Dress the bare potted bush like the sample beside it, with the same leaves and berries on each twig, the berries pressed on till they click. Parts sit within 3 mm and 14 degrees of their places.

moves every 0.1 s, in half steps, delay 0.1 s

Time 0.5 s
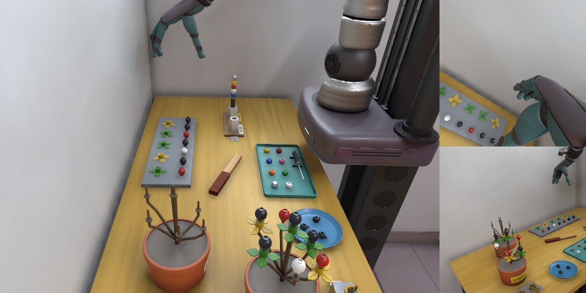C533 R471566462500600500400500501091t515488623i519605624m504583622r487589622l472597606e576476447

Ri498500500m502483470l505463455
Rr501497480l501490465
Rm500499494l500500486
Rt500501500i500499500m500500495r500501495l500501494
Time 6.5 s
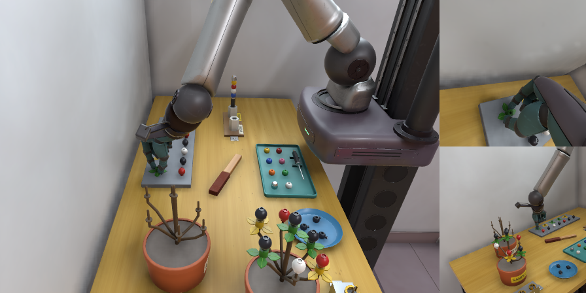C533 R460624420500600500428500569003t515534624i516561625m506543574r490540566l478539560e513502446

Ri500496500
Rt500504499i500497499
Rt501511497i501493497m500500498r500500498l501500498
Rt502516495i502489495m500500497r500500497
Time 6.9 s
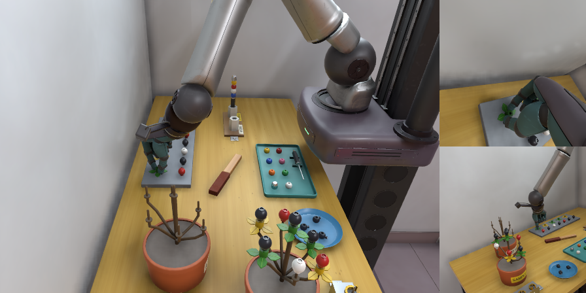C533 R460624420500600500428500569002t515534625i516558626m506543574r490540566l478539560e513502446

Ri502487495m500500497r500500497l501500497
R502494502m500500497r500500497
R502484502t501510497i501493498m500500497r500500497l501500498
R502466500t501506498i501496499m500500497r500500497l500500498e516484512
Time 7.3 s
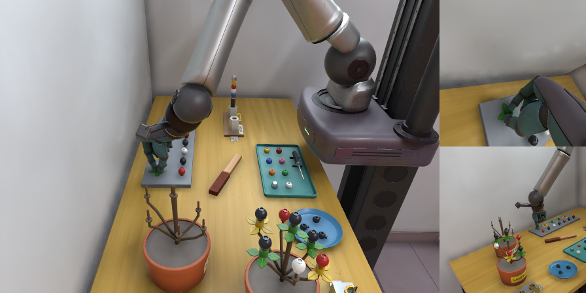C533 R460624420500600500428500569000t515536624i516557625m506544571r490540563l479539557e513502446

R504444496m500500497r500500497l500500498e530472515
R510422484m500500497r500501498l500501498e542462513
R519402465m500500497e554456504
R528392443e558456496
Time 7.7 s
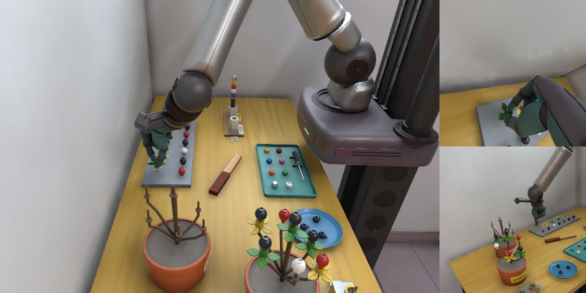C533 R461616419500600500428500569000t515536624i516558625m506544567r491540559l479540554e518497448

R534390427500502500500r499501499l500501499e554462486
R540396415t501508498i500494498m500501499e547470479
R545402407t502509497i501492497m500501498r499501498l500501499e537476475
R547410403t501511497i501491497l500500499e529484471
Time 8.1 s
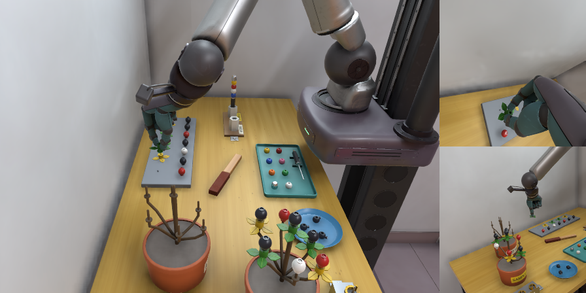C533 R466597408499600500428499570000t515536624i516558625m506544565r490541558l479541553e528490446

R549414399t502512496i502490496r500501498l500500499e521490467
R551418395500502498500t502513496i502489496m500500499l500500499e513496462
R551420393t502514496i502488496r500501499e505502458
R551426391e499508452
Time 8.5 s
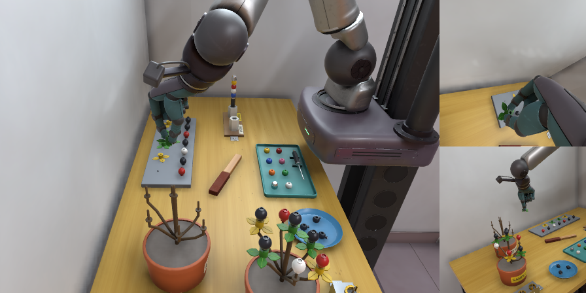C533 R474582390500600500429499570000t515536624i516557625m506545564r490542556l478541552e532488441

R553430391500502500500e494512446
R553440391e492518442
R551452397e490522438
R540478417
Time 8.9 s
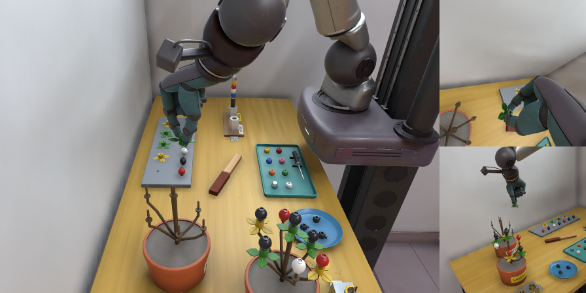C533 R483570371500600501430500571000t515537624i516558625m507545563r490542556l478542551e532489432

R525510449
R513526476
R504522496
R504508500498500500500
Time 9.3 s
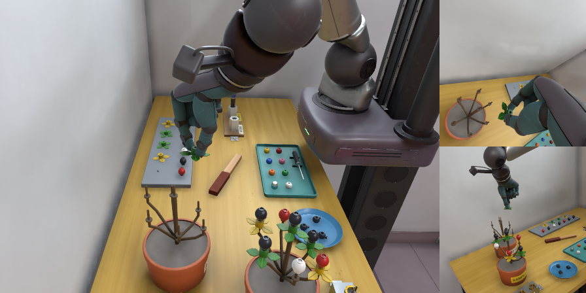C533 R488570360500600501430499571000t515537624i516558625m507545563r490542556l478542551e530493424

R502502502
hold
hold
hold
R504514504
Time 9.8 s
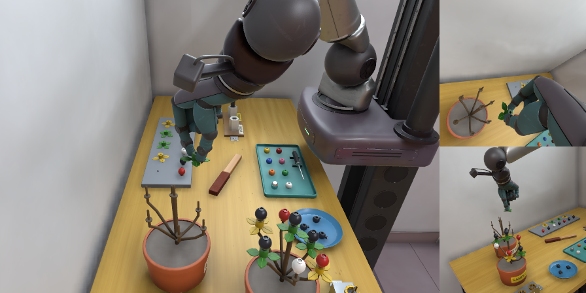C533 R488571359500600500430500571000t515537624i516558625m507545563r490542556l478542551e529493424

R504532506
R504556508
R504570508e476520487
R506576508e474524485
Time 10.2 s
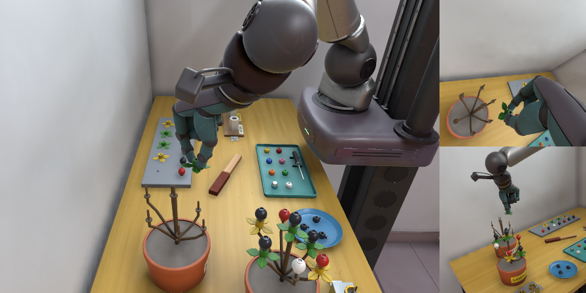C533 R488576360500600500430500571000t515537624i516558625m507545563r490542556l478542551e529494423

R504572506e474524485
R504560504
R504548504
R502528504
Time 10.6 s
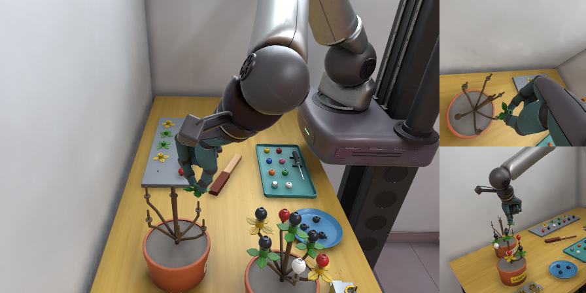C533 R488589360500600500430500571000t515537624i516558625m507545563r490542556l478542551e524498421

hold
R502502502
hold
hold
R502498500508500494500
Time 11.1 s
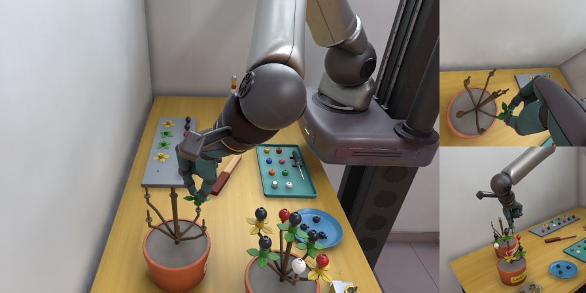C533 R488592361500600500430500571000t515537624i516558625m507545563r490542556l478542551e524499420

R502500498514500490500
R502500496520500485500
R502500496520500485500
R500500498
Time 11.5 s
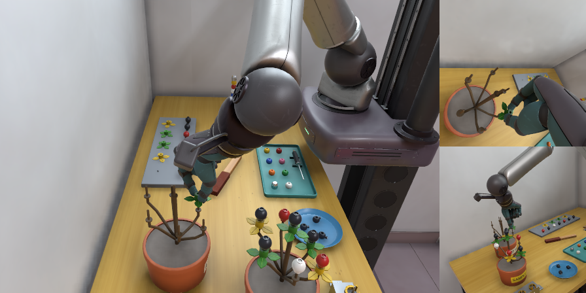C533 R489592360505600507430499571000t515537624i516558625m507545563r490542556l478542551e522502417

R502502500
R502504502
R502508502
R502516502500500500500
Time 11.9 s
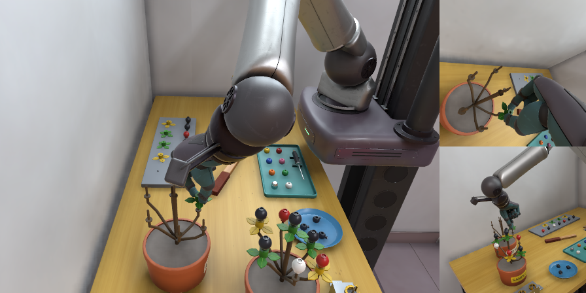C533 R489593360510599513430498571000t515537624i516558625m507545563r490542556l478542551e521504414

R502522502
R502522502
R502518502
hold
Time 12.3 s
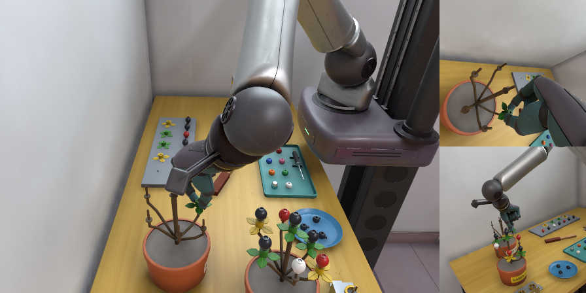C533 R489596360510599513430498571000t515537624i516558625m507545563r490542556l478542551e520505413

hold
hold
hold
R502500502t500507498i501494498
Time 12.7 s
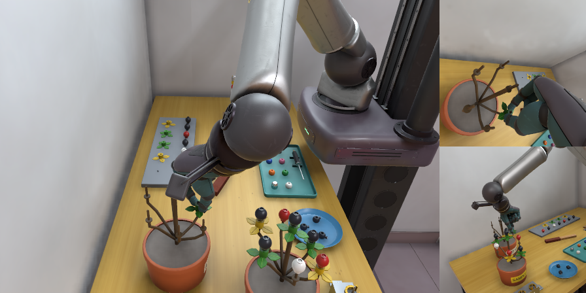C533 R489598360510599513430498571000t515537624i516558625m507545563r490542556l478542551e520506413

R502498502t499500500i500501500
R502478504t500498500i500502500e500496506
R502456510500498500500t500496500i499504500e505484518
R489450540498494502500t500491500i499508500m500500502r500499502l500500501
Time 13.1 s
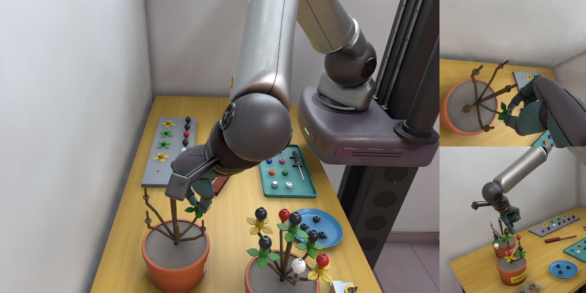C533 R489597360510599513430498571002t515535625i516559625m507545563r490542556l478542551e520506413

R476462575496490502500i499507500m500501504r500497503l501499504
R461484609494486504500t500495500i500504500m500500505r500498506l500499503
R456500625494484504500t500499500m500497506r500499504l501498505e521450599
R454512631494482504500m500497505r500500503l500500503e523456597
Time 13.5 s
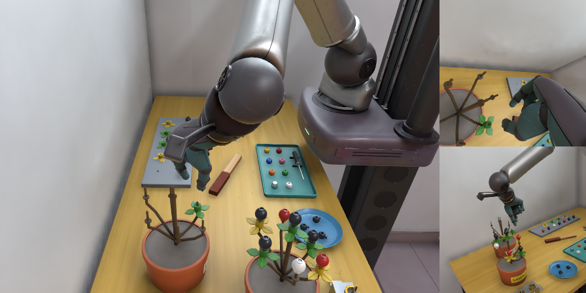C533 R485591370508599511426498567014t515527625i515567625m507545567r490540560l478541554e523498424

R456520631494482504500m500500505r500500502l500500502e527462593
R454524631492482504500r500500502l500500502e532464585
R456528631492480504500m500501502r500500502e534470577
R456532629492480504500r500500502e532476571
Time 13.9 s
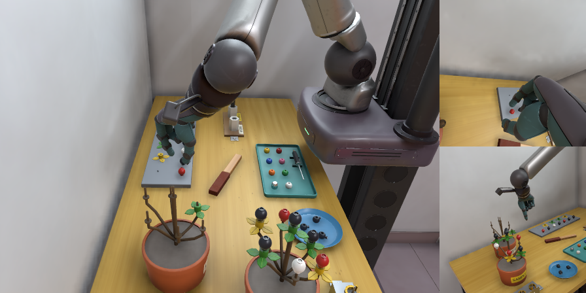C533 R476594392505600508419499559013t515527625i516567625m507544573r490540563l478540558e527491440

R456536629492480504500r500500502l501500501e528484563
R456540627494482504500e518490557
R456544625494484504500l501499501e508498552
R461552617494484504500e495506548
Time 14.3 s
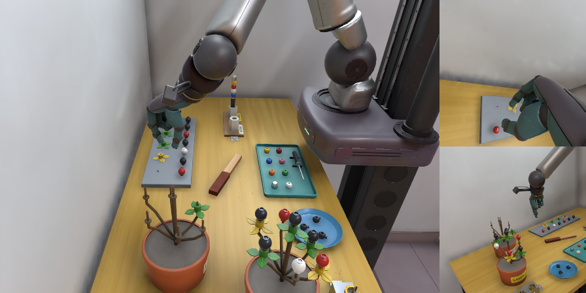C533 R468600414502600504413500549013t515527625i516567625m507544574r490540566l479540559e532487452

R465560605494486504500e483516544
R476562579496490504500e469522533
R485560552498494502500
R493542526
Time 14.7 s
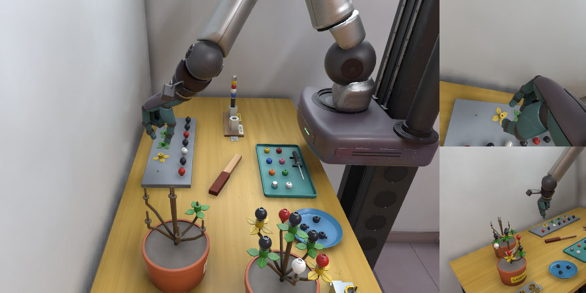C533 R461610432500600501409500542013t515527625i516567625m507544574r490540566l479539560e530490459

hold
hold
R502500502
hold
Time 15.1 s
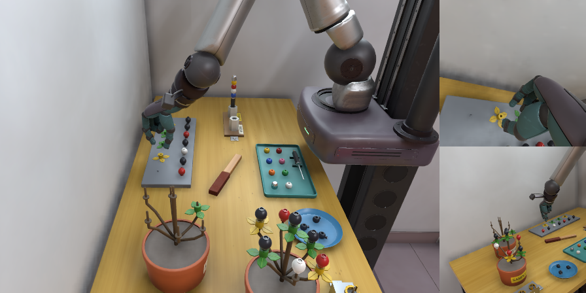C533 R460615435500600500409500540013t515527625i516567625m507544574r490540566l479539560e526492461

hold
R502520500
R502538500
R502548500
R500540500
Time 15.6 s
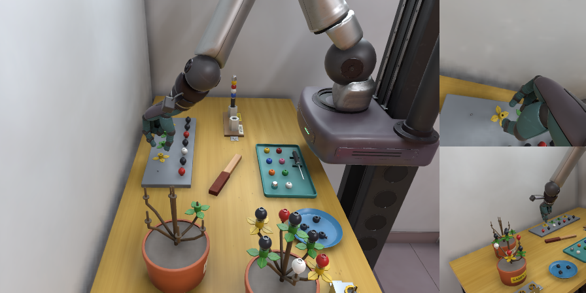C533 R460618435500600500409500541013t515527625i516567625m507544574r490540566l479539560e523494461

R502524500
hold
hold
hold
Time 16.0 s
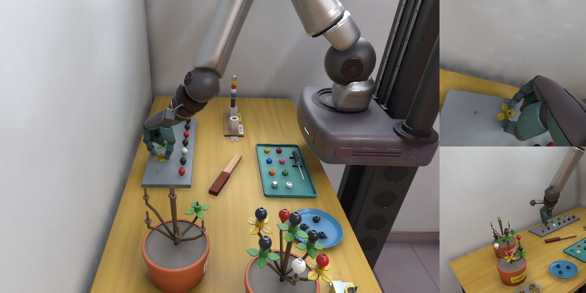C533 R460624435500600500409500541013t515527625i516567625m507544574r490540566l479539560e519497461

Rt500506500i500496500
hold
Rt500506500i500496500
Rt500505500i500496500
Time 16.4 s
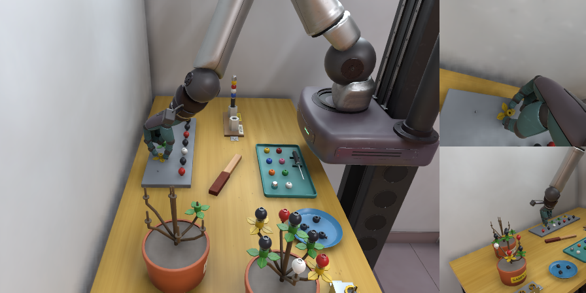C533 R460624435500600500409500541007t515532625i516563625m507544574r490540566l479539560e519497461

Rt500505500i500496500
Rt500501499i500495500
Rt500500499i501495500
Ri501495500
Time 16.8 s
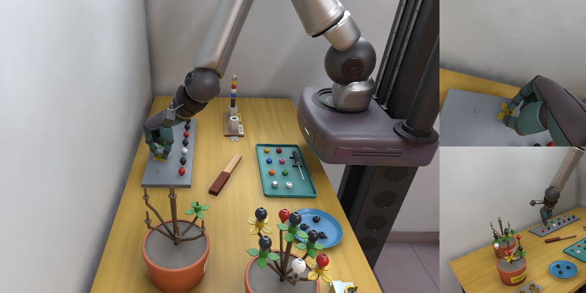C533 R460624435500600500409500541002t515534625i516559626m507544574r490540566l479539560e519497461

Rt500505499i500497499
Rt501512497i501493497m500500498r500501498l500501498
Rt502517495i502489495m500500497r500500497l500500497
Ri502487495m500500497r500500497l501500497
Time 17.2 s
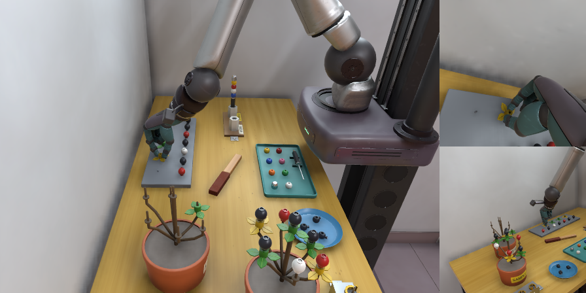C533 R460624435500600500409500541000t515535624i516557625m507544573r490540565l479539559e519497461

R502498502t501510497i501492497m500500497r500500497l501500497
R500490502t501506498i501495498m500500497r500500497
R502478500m500500497r500500497l500500498
R506458496m500500497r500501497l500500498
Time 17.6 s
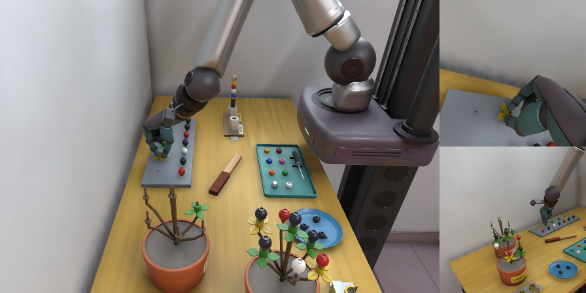C533 R460623435500600501409500541000t515536624i516557625m507544569r490540561l479539555e519497461

R514442486498502500500m500500497l500501498
R531430467498506500500
R550426445500508500500
R562430426500510500500r499502499
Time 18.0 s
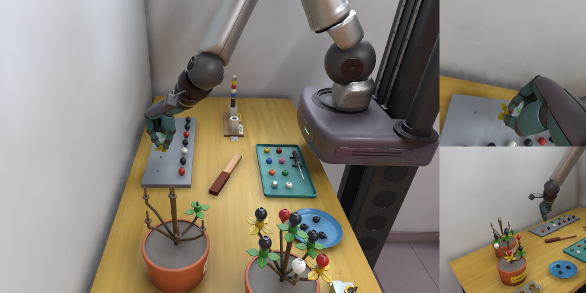C533 R463613432500600500410500543000t515536624i516558625m507544566r490541559l479540553e526491459

R569436414500512500500t501507498l500501499
R569444406500514500500t501509498i501492498m500501499
R567448400500514500500t501510497i501491497m500501498r500501499l500501499e523488467
R563452396500514500500t501511496i501489496
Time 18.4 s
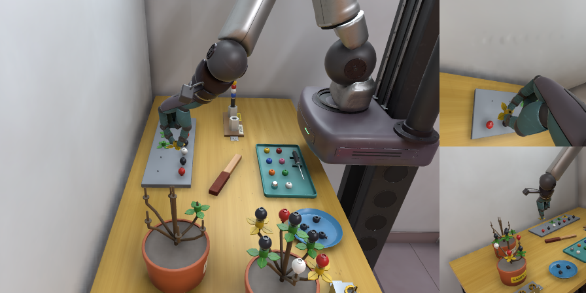C533 R474603417499600500413499549000t515536624i516558625m507545565r490542558l478541552e536485453

R559454394500516498500t502512496i502488496r500501499l500500499
R553456389500516498500t502514495i502487495m500500499r500500499
R547460385500516498500
R541464381500516500500r500500499e466522443
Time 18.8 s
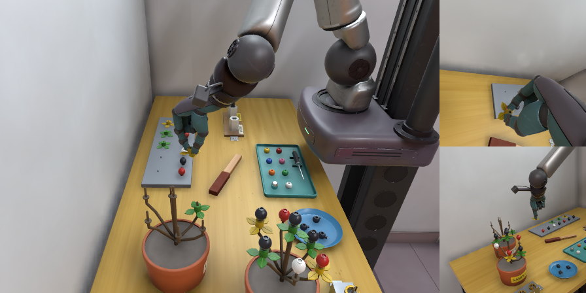C533 R484595398500600500418499557000t515536624i516557625m507545563r490543556l478541551e537485446

R537466379500516500500e460530437
R529468379500514500500t502512496i502489496e458536429
R524470377498514500500t502513496i502488496e462540421
R518474376498514500500t502514495e464546413
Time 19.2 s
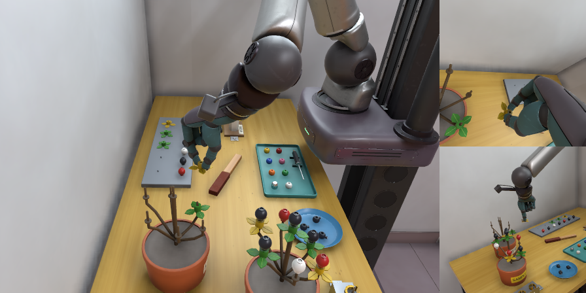C533 R490589377500600501423499564000t516536624i516557625m507545563r490543556l478541551e531489435

R512480376498512500500i502487495e469552409
R507488386500510500500e473556409
R503500400500508500500
R500518434500506500500
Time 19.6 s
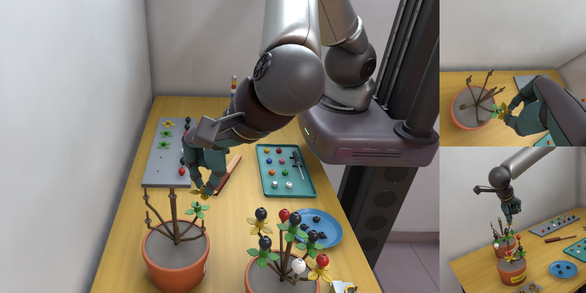C533 R491586356500600500428500570000t516537624i516557625m507545563r490543556l478541551e525498420

R501532466
R500528490
R502516500t501509497i501491497
Rt501505499i501495499
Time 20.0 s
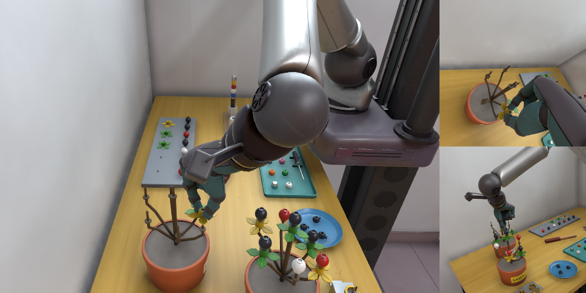C533 R491591349500600501430500571000t516537624i516557625m507545563r490543556l478541551e523504412

Rm500500501r500500501
Ri501494498l501500501
Rm500500502
R502498500504500500500
